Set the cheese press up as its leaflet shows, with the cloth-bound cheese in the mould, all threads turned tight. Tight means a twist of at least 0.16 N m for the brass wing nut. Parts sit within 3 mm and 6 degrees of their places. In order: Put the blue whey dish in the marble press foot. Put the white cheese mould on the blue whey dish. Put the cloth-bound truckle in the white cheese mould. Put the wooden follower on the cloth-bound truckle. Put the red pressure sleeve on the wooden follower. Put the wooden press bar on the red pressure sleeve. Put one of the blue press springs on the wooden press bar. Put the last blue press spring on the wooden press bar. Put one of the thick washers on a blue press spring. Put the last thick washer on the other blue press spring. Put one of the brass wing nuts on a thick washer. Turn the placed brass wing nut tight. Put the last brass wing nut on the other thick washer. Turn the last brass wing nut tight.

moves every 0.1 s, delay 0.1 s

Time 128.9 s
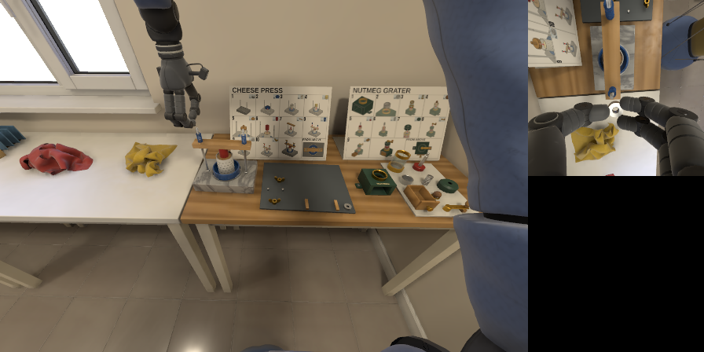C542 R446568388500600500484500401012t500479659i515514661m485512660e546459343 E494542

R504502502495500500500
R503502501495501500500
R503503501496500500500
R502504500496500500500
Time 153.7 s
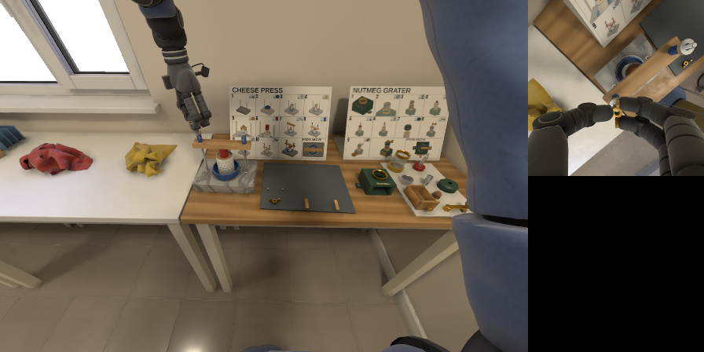C542 R449572390504600497567495426005t500485658i515511660m485512660e542458341 E494542

hold
R499501498
R499501498
R499502499
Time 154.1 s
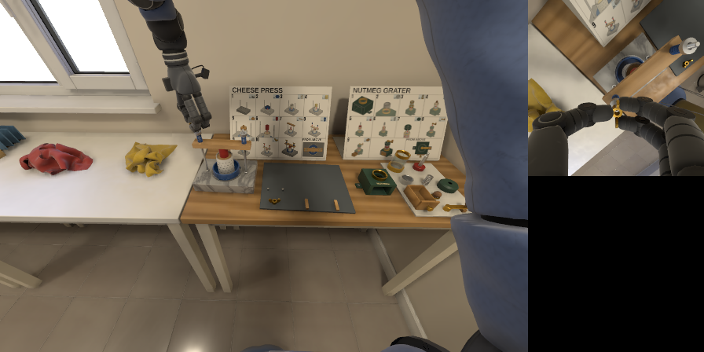C542 R449573390504600497567495426005t500485658i515511660m485512660e542459342 E494542

R499501499
R499501499
R499502499
R499503499
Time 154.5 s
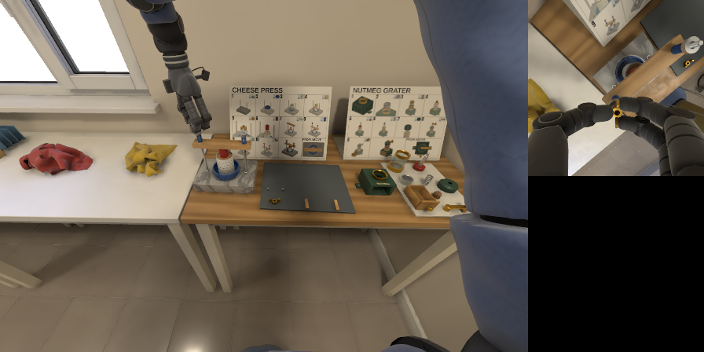C542 R449574390504600498567495426005t500485658i515511660m485512660e542459342 E494542

hold
hold
hold
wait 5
R499499499500521500500
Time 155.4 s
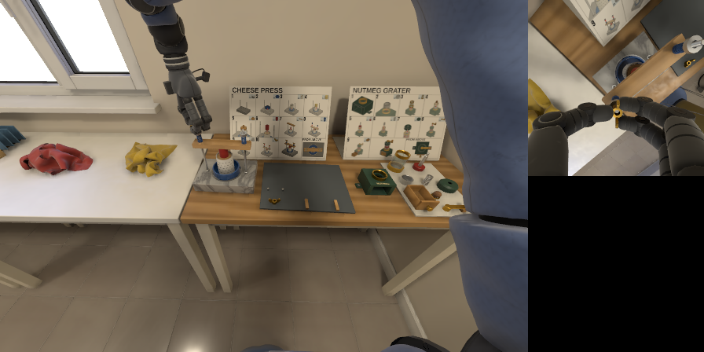C542 R449575390504600498567496426004t500485658i515512660m485512659e542460343 E494542

R500499500500542500500
R500500500500551500500
R500499499500552500500e510521517
R500499499500552500500
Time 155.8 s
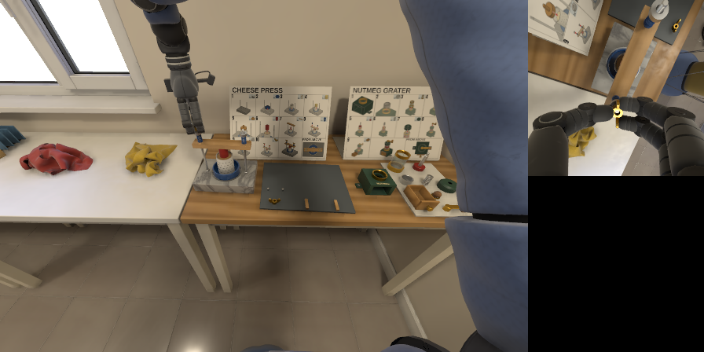C542 R449575390502600496516496401004t500485658i515511660m485512660e546465348 E494542

R499499499500551500500
R499499499499550500500e510519515
R499500499499549500500
R499499499500540500500
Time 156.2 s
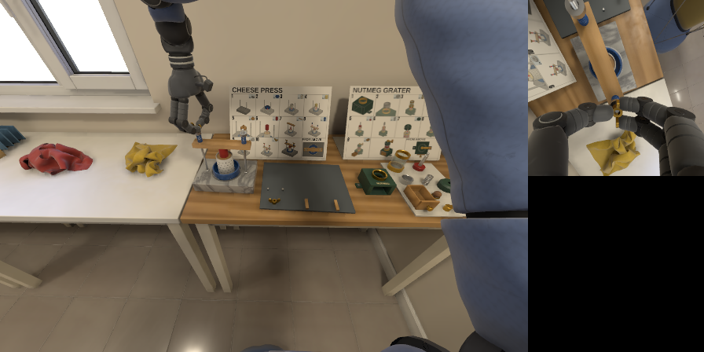C542 R449575390498600495445495417005t500485658i515512660m485512660e552473354 E494542

R499499499500521500500
hold
hold
Rt500506498i500494497m500494497e496496497
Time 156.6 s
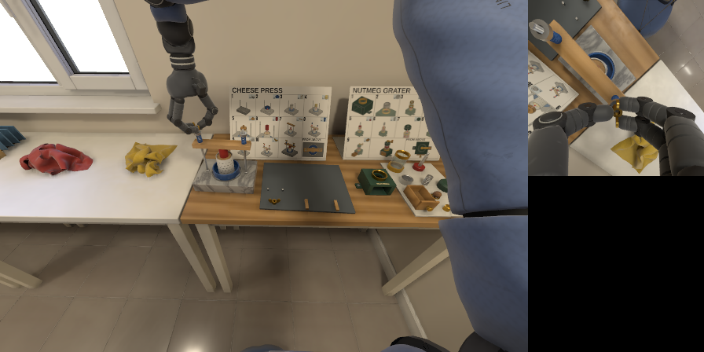C542 R449575390497600496424495435004t500485658i515511660m485512660e554477357 E494542

R499498499t500502499i500498499m500498499e495492494
R499498499500500499500t500499500i500501500m500501500e495491493
R499497499t500498500i500502500m500502500e495491494
R499493499501500498500t500497500i500503500m500503500e492486491
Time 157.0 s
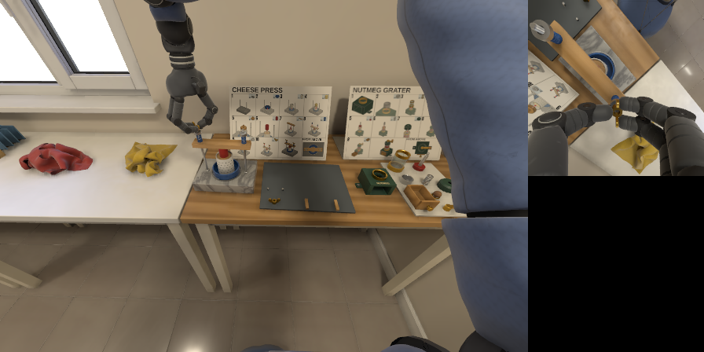C542 R449575390497600496424495435007t500484659i515513660m485514660e553474355 E494542

R498489498503500498500t500496500i500504500m500504500e489482487
R498488498503500498500t500489501i500512500m500512500e489482486
R499488498502499498500t500483502i500517500m500518500e491485487
R500488499501500499500t500482508i500525512m500524512e494487489
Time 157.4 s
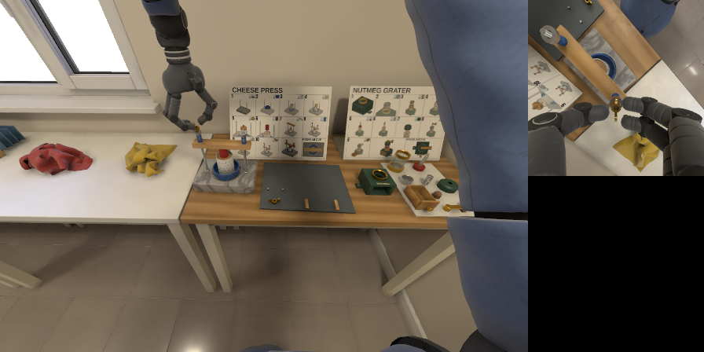C542 R449571390500600499424499435023t500476659i515521660m485522660e550467349 E494542

R499487499t500480516i500519516m500518516e495488490
R499488499500501500500e495488490
R498488498500501500500t500493509i500505506m500504506e495489490
R496489496500502500500i500504503m500503503
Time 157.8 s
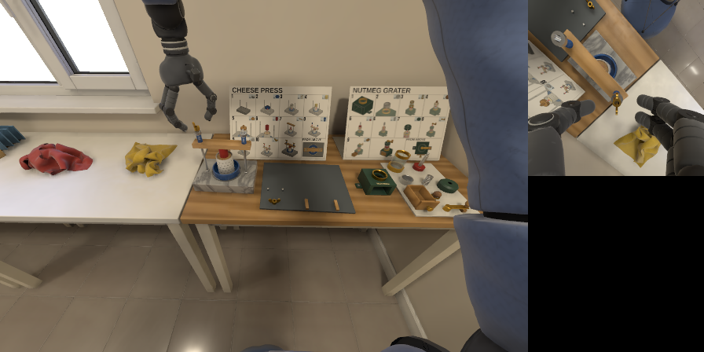C542 R449566390500600499423500436067t500453675i515543676m485543676e548460344 E494542

R494490496500503500500t500499501m500503502
R491494495500503500500t500500499
R490497494t500499499
R489498494500502500500
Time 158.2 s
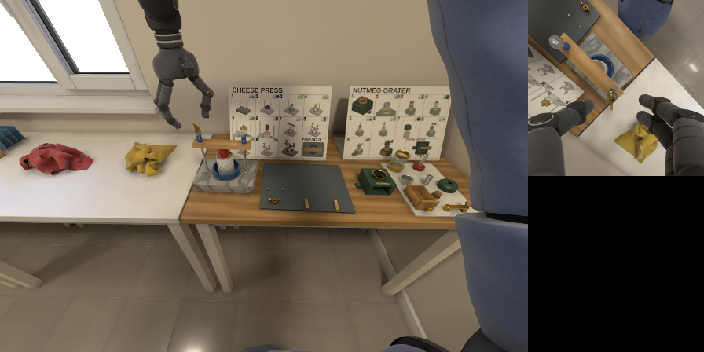C542 R446563389500600499421500439072t500453677i515547678m485547678e546458342 E494542

R489498493500503500500t500499500
R489499493500503500500
R489499493500503500500
R489499493500503500500
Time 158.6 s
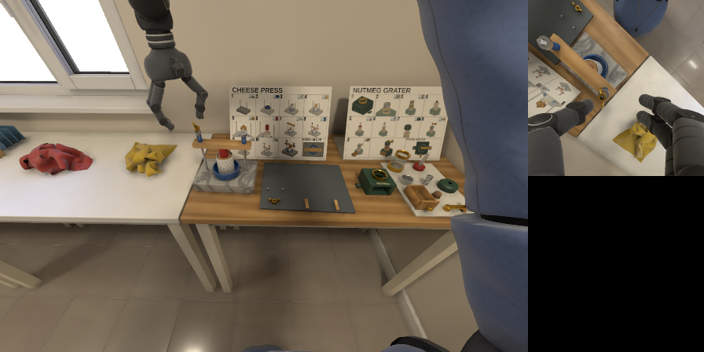C542 R442563386500600499419500442073t500452676i515547678m485547678e543459342 E494542

R489499493501503500500
R489499494501502500500
R489499493500502500500
R489500493500502500500
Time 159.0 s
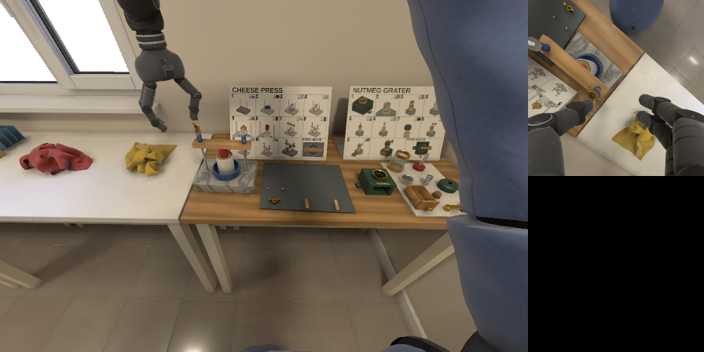C542 R438563384500600500416500445073t500452676i515547678m485547678e540459342 E494542

R490502494
R491504495500501500500
R493507496e492504502
R496509497
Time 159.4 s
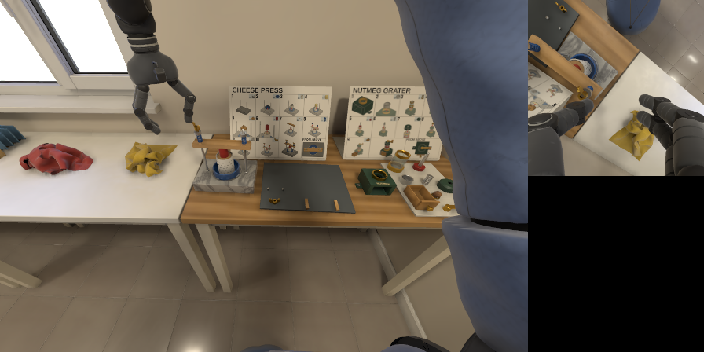C542 R434564382500600500415500447073t500452676i515547678m485547678e537460342 E494542

R498510498
R499508498
R499506498
hold
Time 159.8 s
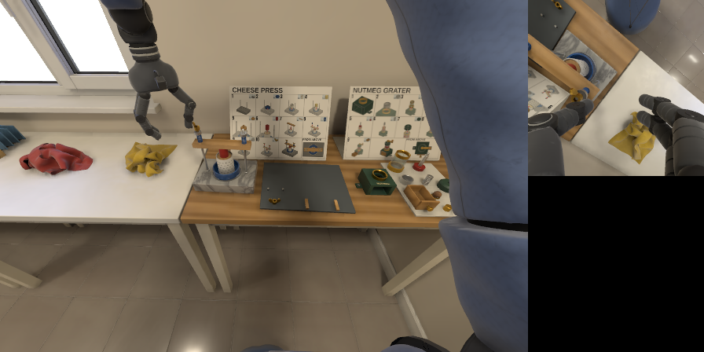C542 R433568382500600500415500447073t500452676i515547678m485547678e536462343 E494542

R499500499
hold
hold
R501499508
R504499517
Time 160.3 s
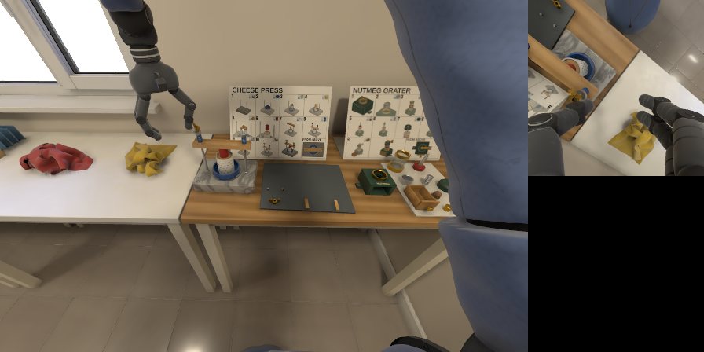C542 R433569382500600500415500447073t500452676i515547678m485547678e536463344 E494542

R509499518
R515500514
R520500505
R521499496t500497501
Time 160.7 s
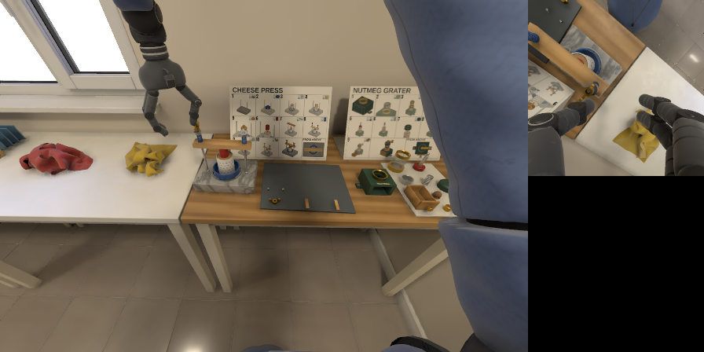C542 R437569389500600500415500447071t500454676i515547678m485547678e538463345 E494542

R517498487e518496499
R512498481
R503499478t500498500
R494499478
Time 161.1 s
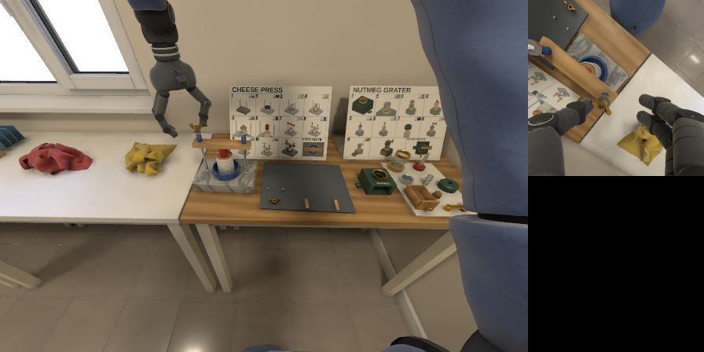C542 R444569385500600500415500447074t500451677i515547678m485547678e546461345 E494542

R486500482t500501500
R481500487
R478499496t500503499
R478499504t500505499
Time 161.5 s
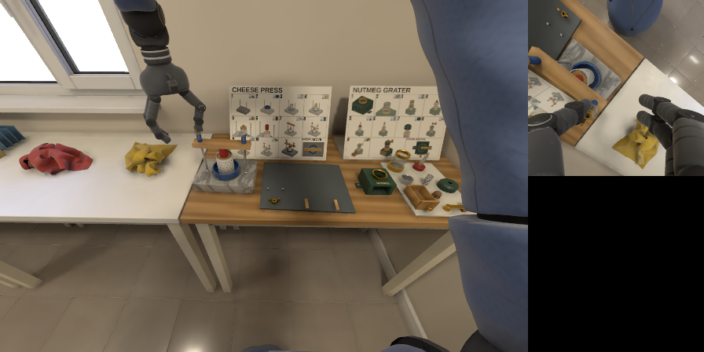C542 R440569378500600500415500447076t500448677i515547678m485547678e544461344 E494542

R483499512
R489500518t500504500e484503500
R498500521
R506499519
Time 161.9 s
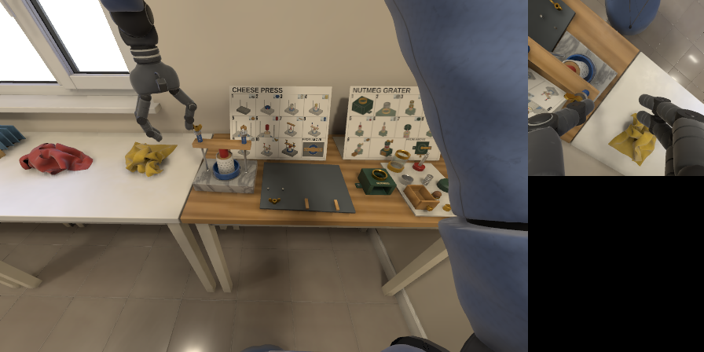C542 R434569383501600499415500447071t500454676i515547678m485547678e536463344 E494542

R514499514
R519499508t500497500
R521499500t500496500
R519499491t500495500
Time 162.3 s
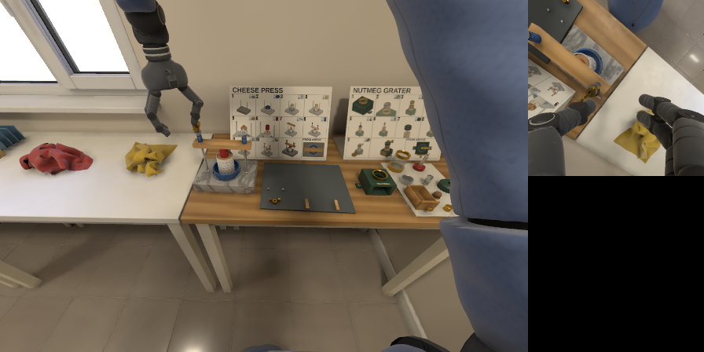C542 R438570389500600500415500447068t500456676i515547678m485547678e539463345 E494542

R514498483t500495501
R507498479
R498499478e502497498
R489500480
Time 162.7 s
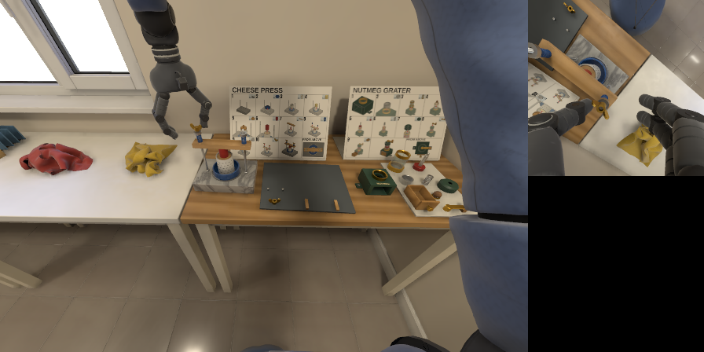C542 R444569384500600500415500447075t500450677i515547678m485547678e547462345 E494542

R483500485
R479500492t500503500
R479499501t500504499
R480499508t500505499
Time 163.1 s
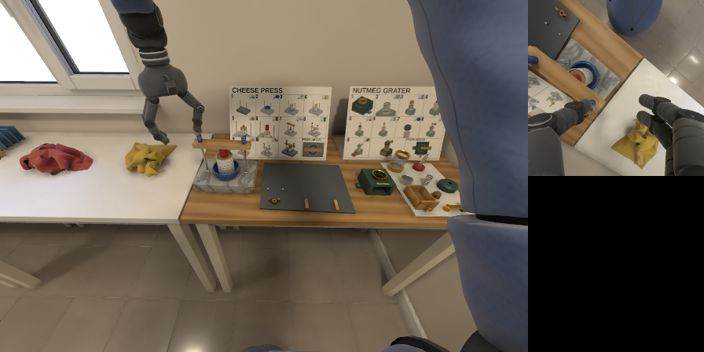C542 R439570378500600500415500447077t500448677i515547678m485547678e542462344 E494542

R486499516t500505499
R493500520
R503499521t500501500
R510499517
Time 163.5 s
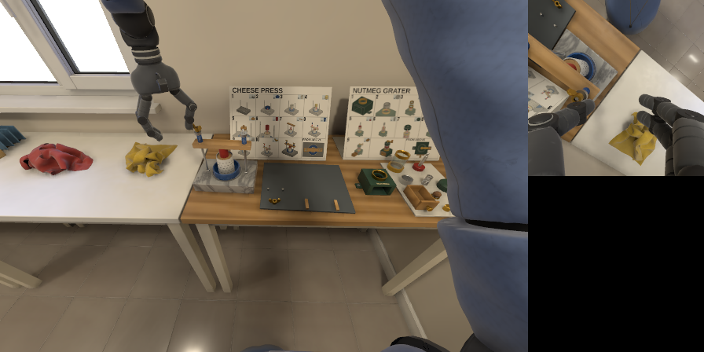C542 R434570384501600499415500447070t500455676i515547678m485547678e536463345 E494542

R517499510t500497501e512499502
R521500503t500496501
R520499494t500495501
R517499487
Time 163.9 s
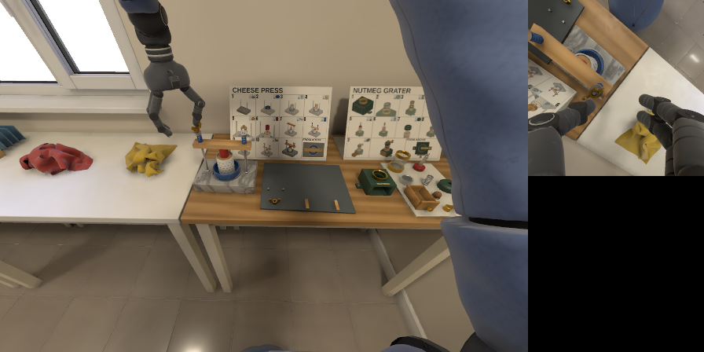C542 R440570389500600500415500447070t500455676i515547678m485547678e540463345 E494542

R510498481t500496500
R503499478
R493499479
R485499482
